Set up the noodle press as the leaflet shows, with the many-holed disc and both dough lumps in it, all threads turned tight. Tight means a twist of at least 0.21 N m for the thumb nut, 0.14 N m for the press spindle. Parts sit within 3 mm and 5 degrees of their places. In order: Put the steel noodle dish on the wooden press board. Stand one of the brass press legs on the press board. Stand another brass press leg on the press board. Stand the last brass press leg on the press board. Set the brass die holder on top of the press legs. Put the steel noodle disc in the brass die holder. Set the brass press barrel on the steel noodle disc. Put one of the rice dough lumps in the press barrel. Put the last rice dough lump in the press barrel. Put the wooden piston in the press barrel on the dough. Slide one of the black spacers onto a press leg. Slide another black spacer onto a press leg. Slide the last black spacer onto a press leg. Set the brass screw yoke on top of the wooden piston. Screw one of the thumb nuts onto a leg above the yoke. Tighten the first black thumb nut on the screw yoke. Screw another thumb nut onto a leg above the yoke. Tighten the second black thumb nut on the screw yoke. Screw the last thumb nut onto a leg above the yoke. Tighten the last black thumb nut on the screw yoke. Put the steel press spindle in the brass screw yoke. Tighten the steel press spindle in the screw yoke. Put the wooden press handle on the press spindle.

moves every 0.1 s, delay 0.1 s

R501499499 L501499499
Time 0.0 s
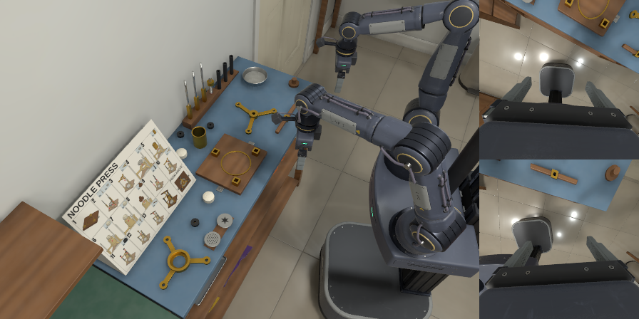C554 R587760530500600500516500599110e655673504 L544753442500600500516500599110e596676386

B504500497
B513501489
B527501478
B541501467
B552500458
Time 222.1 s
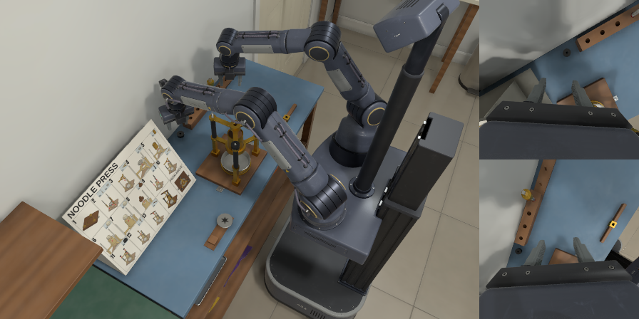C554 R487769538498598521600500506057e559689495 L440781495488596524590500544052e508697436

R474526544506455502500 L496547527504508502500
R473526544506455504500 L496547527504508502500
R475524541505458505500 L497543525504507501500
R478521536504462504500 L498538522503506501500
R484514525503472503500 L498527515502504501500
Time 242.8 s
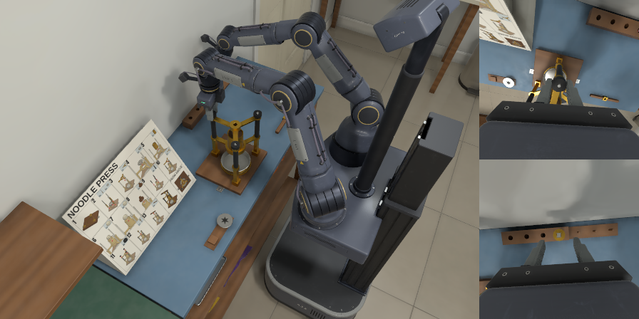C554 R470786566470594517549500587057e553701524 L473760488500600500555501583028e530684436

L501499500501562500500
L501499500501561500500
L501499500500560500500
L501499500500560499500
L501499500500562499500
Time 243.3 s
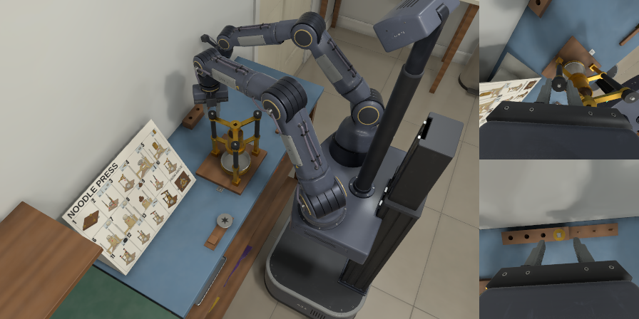C554 R470786566470594517549500587057e553701524 L473760488499600499600501500028e526684432

L502499500501561499500e490503493
L502499500501561499500
L502499500500561500500
L502499500500562500500
L502499499500562500500
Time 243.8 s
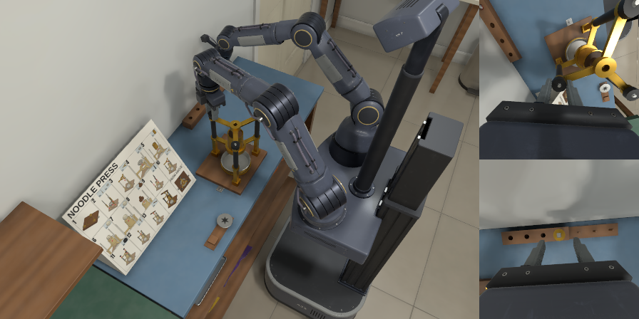C554 R470786566470594517549500587057e553701524 L473760488500600500547500412028e520685427

L502499499500561499500
L502499499500561499500
L501499499500562500500e490504496
L501499499500557500511
L501499499500537500500
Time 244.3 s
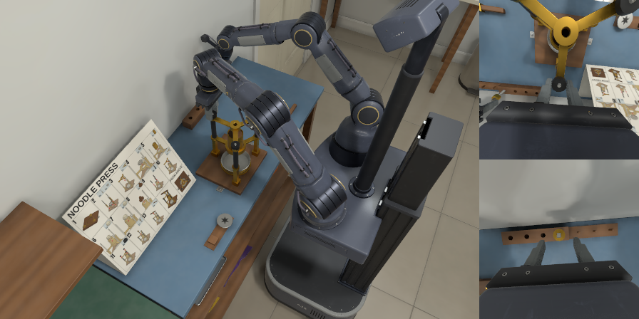C554 R470786566470594517549500587057e553701524 L473760488500600500444500417028e515687423

L501499499500515499500
hold
L501500500500500500500
hold
hold
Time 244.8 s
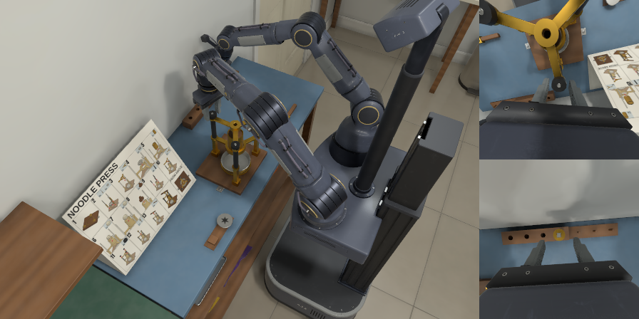C554 R470786566470594517549500587057e553701524 L474760488500600500426500432039e513688422

hold
R499506501 L501499499500476500500
R496514502 L501499499500452500500
R493524504500499500500 L501499500500440500500
R492528504 L501499500500439500500
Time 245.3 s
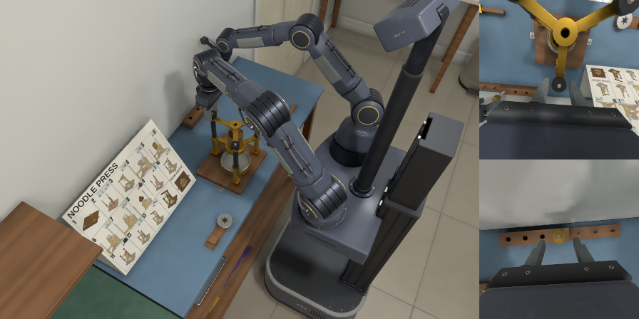C554 R468790567470594517549500587057e551703525 L474760488500600500461500408039e515687423

R494525503 L500499499500438500500
R496514502 L501499499500438500500e512497511
R498505500 L501499499500438500500
L502500500500439500500
L500500499499439500500
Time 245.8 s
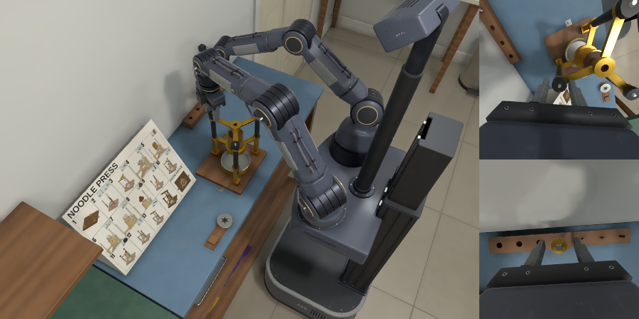C554 R466799568470594516548500588057e547709527 L474760488500600500564500423039e520685427

L501500499499439500500
L501499499500438500500
L501499499500439500500
L501499499500440500500e511500514
L501500500500440500500
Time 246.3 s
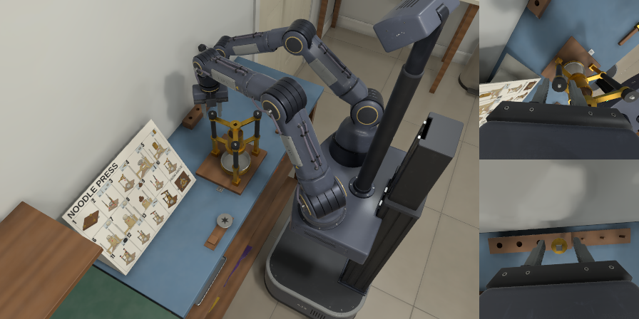C554 R466799568470594516548500588057e547709527 L473760488500600500598500521039e525684431

L501499500500439500500
L501499499499439500500
L501499499499439500500
L501500499500440500500
L501500499500439500500e512503517
